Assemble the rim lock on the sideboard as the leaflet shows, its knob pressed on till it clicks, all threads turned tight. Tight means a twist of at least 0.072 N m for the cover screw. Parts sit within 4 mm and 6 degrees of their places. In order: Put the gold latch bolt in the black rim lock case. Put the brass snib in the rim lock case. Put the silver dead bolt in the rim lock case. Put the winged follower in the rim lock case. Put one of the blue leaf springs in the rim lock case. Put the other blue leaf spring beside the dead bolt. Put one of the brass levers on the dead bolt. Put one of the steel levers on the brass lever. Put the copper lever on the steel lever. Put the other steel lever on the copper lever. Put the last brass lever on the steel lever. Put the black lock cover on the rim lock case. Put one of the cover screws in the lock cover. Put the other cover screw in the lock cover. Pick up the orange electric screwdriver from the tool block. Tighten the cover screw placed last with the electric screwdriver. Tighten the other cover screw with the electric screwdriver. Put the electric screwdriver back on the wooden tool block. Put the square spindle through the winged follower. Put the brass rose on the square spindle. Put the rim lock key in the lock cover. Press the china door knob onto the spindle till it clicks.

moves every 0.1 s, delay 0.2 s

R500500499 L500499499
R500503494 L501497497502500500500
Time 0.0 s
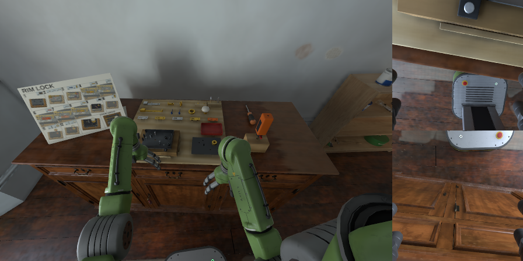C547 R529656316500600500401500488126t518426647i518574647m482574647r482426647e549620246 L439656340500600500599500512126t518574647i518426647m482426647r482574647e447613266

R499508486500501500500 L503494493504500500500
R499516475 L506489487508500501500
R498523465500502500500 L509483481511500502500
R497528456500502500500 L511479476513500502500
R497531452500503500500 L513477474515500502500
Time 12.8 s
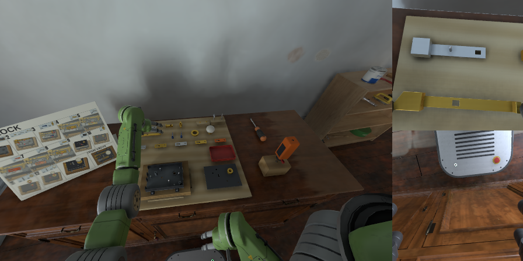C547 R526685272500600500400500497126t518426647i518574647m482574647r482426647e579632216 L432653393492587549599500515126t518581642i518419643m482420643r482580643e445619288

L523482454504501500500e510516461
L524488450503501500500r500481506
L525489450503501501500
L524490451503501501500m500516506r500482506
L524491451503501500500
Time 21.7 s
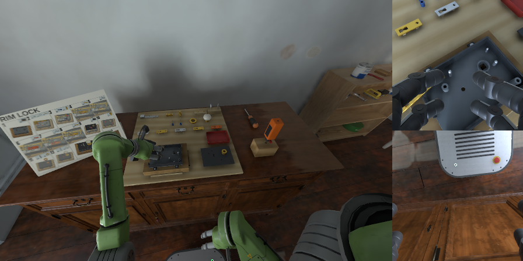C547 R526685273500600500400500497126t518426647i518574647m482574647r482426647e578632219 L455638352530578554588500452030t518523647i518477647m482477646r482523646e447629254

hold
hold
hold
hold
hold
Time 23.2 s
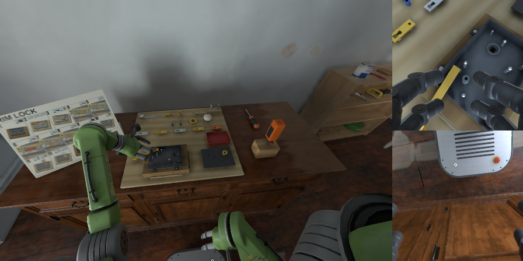C547 R526685272500600500400500497126t518426647i518574647m482574647r482426647e579631217 L445639352542582540568501427030t518523647i518477647m482477646r482523646e441624262

L480500504499518502500
L480501504498518503500
L480502504498518503500
L481505503498517503500
L485515502499513502500e491490515
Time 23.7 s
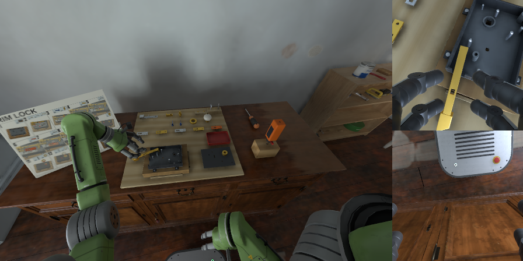C547 R526685272500600500400500497126t518426647i518574647m482574647r482426647e579631217 L435640354549585522541501409030t518523647i518477647m482477646r482523646e434615274

L490526501500509502500e495501508
L495527500500505501500
L499520499
L501510499
L501504498
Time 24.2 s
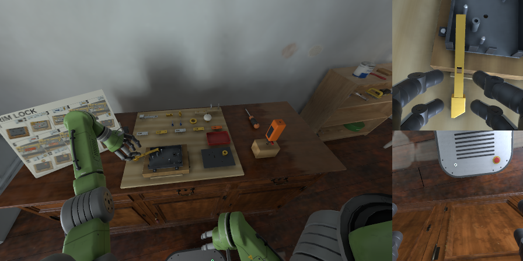C547 R526685272500600500400500497126t518426647i518574647m482574647r482426647e579631216 L428649355550586510520499402030t518523647i518477647m482477646r482523646e429612281

hold
hold
hold
hold
hold
L501498498
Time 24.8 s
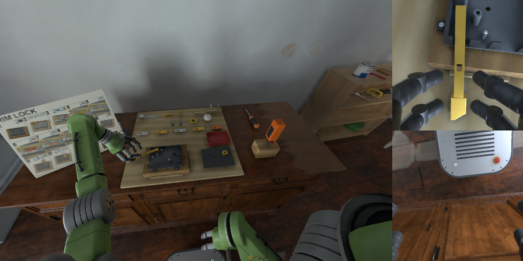C547 R526685272500600500400500497126t518426647i518574647m482574647r482426647e579631217 L428652355549586510520500402030t518523647i518477647m482477646r482523646e430614280

hold
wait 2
L500505500
L500510499
L500513499500499501500
L500512499
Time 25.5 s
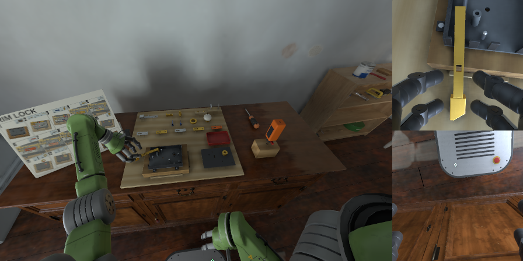C547 R526685272500600500400500497126t518426647i518574647m482574647r482426647e579631217 L428653355549586510520500402030t518523647i518477647m482477646r482523646e430614280

L501511499
L501509499
hold
L500501499
hold
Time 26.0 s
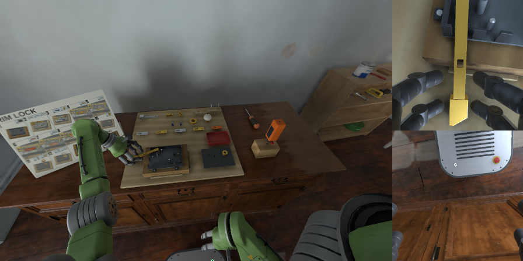C547 R526685272500600500400500497126t518426647i518574647m482574647r482426647e579631217 L428659355549587510521500402030t518523647i518477647m482477646r482523646e430618280

hold
Lm500505501r500495501
hold
Lm500506501r500495501
Lm500507500r500493500
Lm500508499r500492499
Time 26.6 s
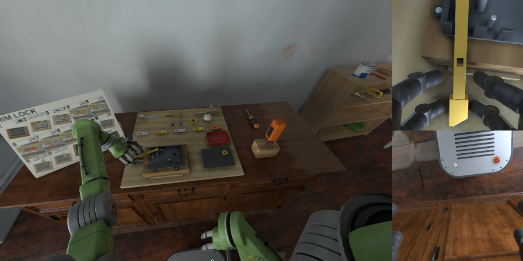C547 R526685272500600500400500497126t518426647i518574647m482574647r482426647e579631217 L428660355549587510521500402031t518523647i518477647m482481647r482520647e430618279

Lm500509498r500492498
Lm500509498r500491498
hold
hold
L501495499
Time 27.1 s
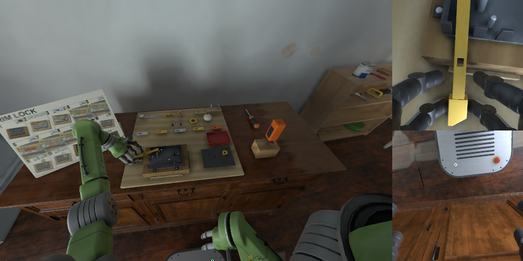C547 R526685272500600500400500497126t518426647i518574647m482574647r482426647e579631217 L428659355549587510521500402031t518523647i518477647m482484648r482517648e430618280

L501490499
L501484499501500499500
L500481498501500498500
L500475498501501496500
L500471498500501496500
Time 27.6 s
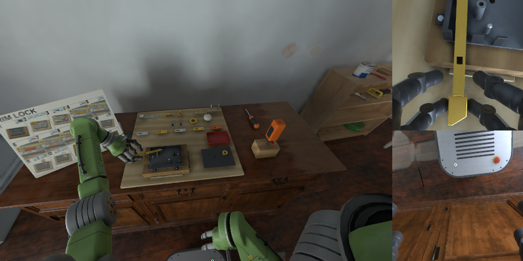C547 R526685272500600500400500497126t518426647i518574647m482574647r482426647e579631216 L429655355549586511521500402031t518523647i518477647m482484649r482517649e430616279

L501469499500500496500
Re500501500 L502469500501500496500e497475501
Re500502500 L504469500501500495500e498473500
L506469500501500496500
L507470500501500496500
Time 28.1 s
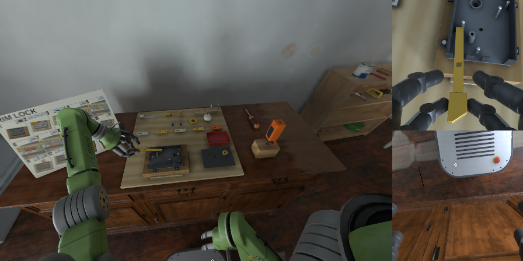C547 R526685272500600500400500497126t518426647i518574647m482574647r482426647e579632216 L429641355555583512521500402031t518523647i518477647m482484649r482517649e429607280

L508470501501500496500
L509470501500500496500
L509471501500500497500
L508474501501500497500e500489503
L507478501e499494503
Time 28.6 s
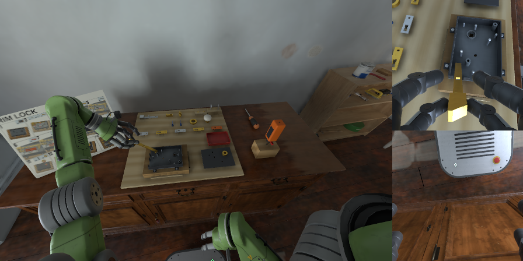C547 R526686272500600500400500497126t518426647i518574647m482574647r482426647e579632217 L433628355560579513521500402031t518523647i518477647m482484649r482517649e428596280

L504488500500501498500
hold
L500499498
hold
hold
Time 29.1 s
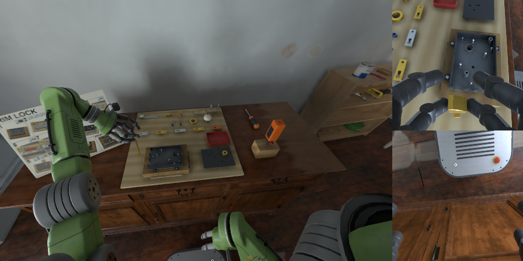C547 R526685272500600500400500497126t518426647i518574647m482574647r482426647e579632217 L435619356563576513520500402031t518523647i518477647m482484649r482517649e428592281

L499500498500496501500
L498500497499493502500
L497500496499489504500
Re500500501 L496501495498485505500e506515488
Re500499500 L495502494498482505500e506521488
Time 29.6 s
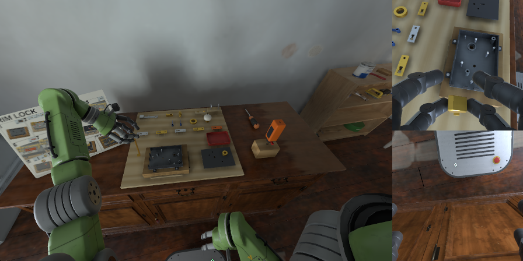C547 R526685272500600500400500497126t518426647i518574647m482574647r482426647e579632216 L435619356561578516527499404031t518523647i518477647m482484649r482517649e429593280

Re500498500 L495502494497481505500e506523489
Re500497500 L494501494497481505500e506520490
L495502494497481505500
L496503495497481505500
L497503495496481504500
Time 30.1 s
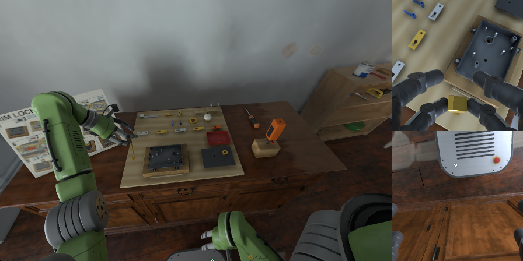C547 R526684272500600500400500497126t518426647i518574647m482574647r482426647e579630217 L431619354546584530556499417031t518523647i518477647m482484649r482517649e432601274

L498503495495481503500
L499503496494481502500
L499503496494481502500
L499503496494482502500
L499504496494481502500
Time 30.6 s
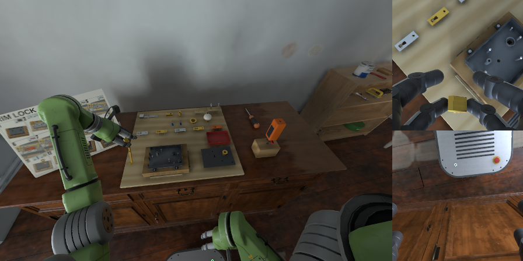C547 R526684272500600500400500497126t518426647i518574647m482574647r482426647e579630217 L429622352529589536581497441031t518523647i518477647m482484649r482517649e436605269

L500503496494481502500
L500503496494481502500
L500503496494481502500
L499503496494481502500
L499504496494481502500
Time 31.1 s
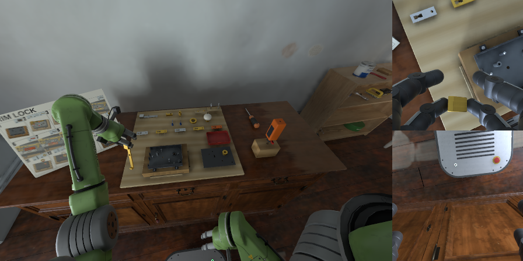C547 R526684272500600500400500497126t518426647i518574647m482574647r482426647e579630217 L428624351514593533596495472031t518523647i518477647m482484649r482517649e440605267

L499504497494481502500
L499504497494481502500
L499503496494481502500
L499503498495483502500
L497505506496488502500
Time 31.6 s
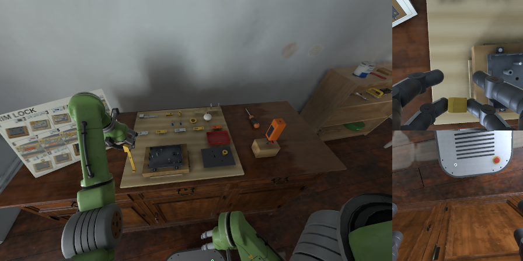C547 R526684272500600500400500497126t518426647i518574647m482574647r482426647e579630217 L427626349501597526600497507031t518523647i518477647m482484649r482517649e442605268

L495507516497493501500
L494507523499496501500
L494507525
L494508525
L494509525
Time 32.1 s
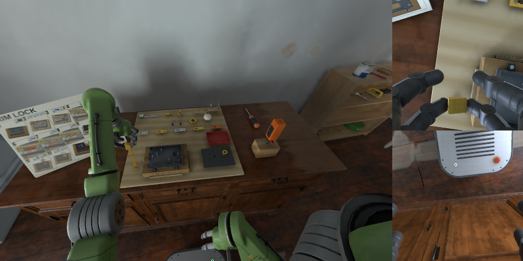C547 R526684272500600500400500497126t518426647i518574647m482574647r482426647e579630217 L425630356495598520597501524031t518523647i518477647m482484649r482517649e442603275

L494512524501501500500
L494513522
L494515521
L494517520
L495519519
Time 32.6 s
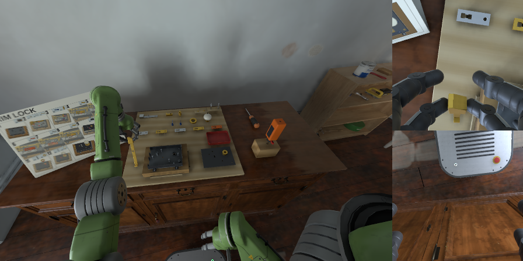C547 R526684272500600500400500497126t518426647i518574647m482574647r482426647e579630216 L422636368495598519597500523031t518523647i518477647m482484649r482517649e440603286

L496520517
L496522515
L496523514
L497525511
L498524509
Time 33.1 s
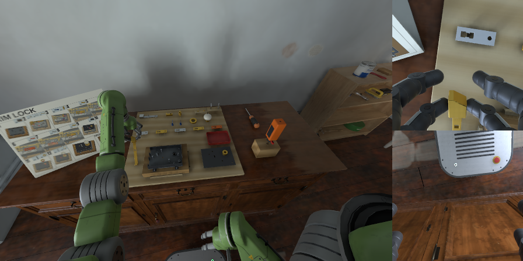C547 R526684272500600500400500497126t518426647i518574647m482574647r482426647e579630216 L420647378495598519597500523031t518523647i518477647m482484649r482517649e438605293

L498522506
L498517504
L499512501
L500508500
hold
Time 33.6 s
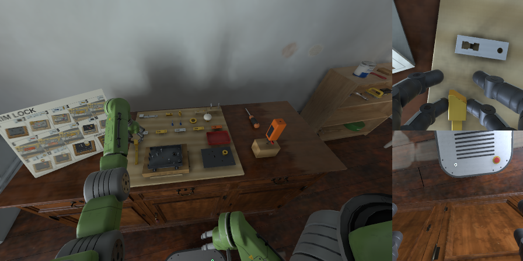C547 R526684272500600500400500497126t518426647i518574647m482574647r482426647e579630216 L419658382495598520597500523031t518523647i518477647m482484649r482517649e438608295

hold
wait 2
L500500499m500504499r500496499
Lm500501500r500499500
Lt500501500i500499500m500499500r500501500
Lt500502500i500498500m500498500r500502500
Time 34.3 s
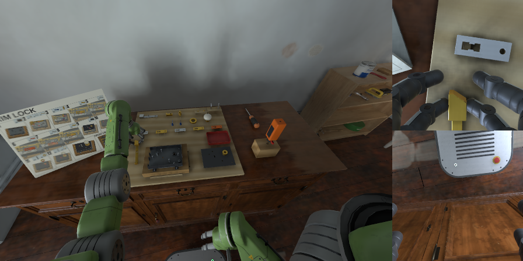C547 R526684272500600500400500497126t518426647i518574647m482574647r482426647e579630216 L419660383495598520597500523031t518523647i518477647m482484649r482517649e438609295

Lt500503500i500497500m500498499r500502499
Lt500503500i500496500m500497499r500503499
Lt500506500i500493500m500491499r500509499
Lt500504500i500496500m500489499r500510499
Lt500501500i500499500m500492499r500507499
Lt500498500i500502500m500497499r500503499
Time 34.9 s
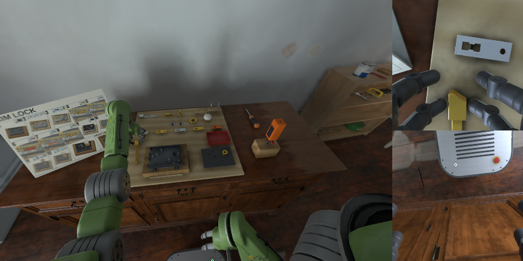C547 R526684272500600500400500497126t518426647i518574647m482574647r482426647e579630216 L419660383495598520597500523040t518528647i518472647m482479648r482522648e438609295

hold
hold
L500495499
L500490498r500499500
L500486498500502500500
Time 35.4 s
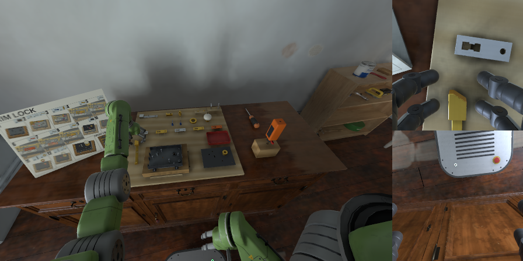C547 R526684272500600500400500497126t518426647i518574647m482574647r482426647e579630216 L419660383495598520597500523040t518528647i518472647m482472647r482529647e438609295

L501486498500506499500
L501489499500511499500
L501494499500516499500
L501498498500520499500
L501500497500521498500
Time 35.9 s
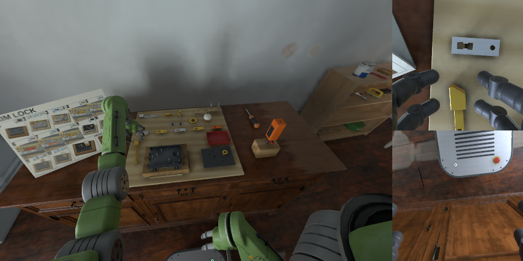C547 R526684272500600500400500497126t518426647i518574647m482574647r482426647e579630216 L419654382498598521599500512040t518528647i518472647m482472647r482528647e437607295

L501500498501520498500
L501499498501520498500
L501499498500520499500
L501499498500520499500
L502500498500520498500
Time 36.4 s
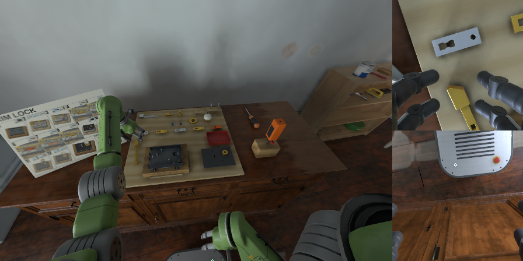C547 R526684272500600500400500497126t518426647i518574647m482574647r482426647e579630216 L420654382508598520597497476040t518528647i518472647m482472647r482528647e435607296

L502500498500520498500
L501500498500521499500
L501499498500521499500
L502499498500520498500
L502499498500520498500
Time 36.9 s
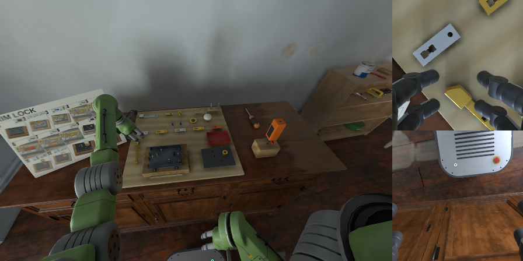C547 R526684272500600500400500497126t518426647i518574647m482574647r482426647e579630216 L421654381517597516581495442040t518528647i518472647m482472647r482528647e432605298

L501500498501520499500
L501500498501520499500
L501499498500519499500
L502499498500518498500
L502499498500515499500
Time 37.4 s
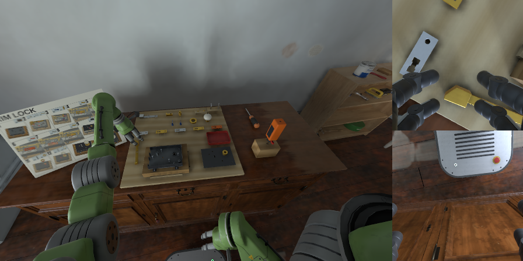C547 R526684272500600500400500497126t518426647i518574647m482574647r482426647e579630216 L422655380524597509555494417040t518528647i518472647m482472647r482528647e430602301

L501499499500511499500
L501499499500507500500
hold
hold
hold
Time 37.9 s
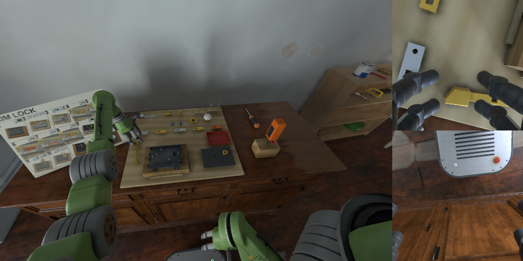C547 R526684272500600500400500497126t518426647i518574647m482574647r482426647e579630216 L422655380526596503537493407040t518528647i518472647m482472647r482528647e429599305

L500504499
L500510499
L500512498
L500510498
L500505499
hold
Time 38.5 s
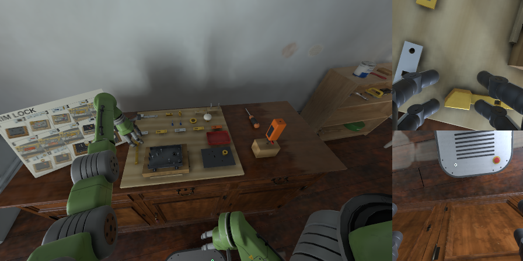C547 R526684272500600500400500497126t518426647i518574647m482574647r482426647e579630216 L422658380526596503537493407040t518528647i518472647m482472647r482528647e429601304

hold
hold
Lm500509501r500491501
hold
Lm500510501r500491501
Lm500511499r500489500
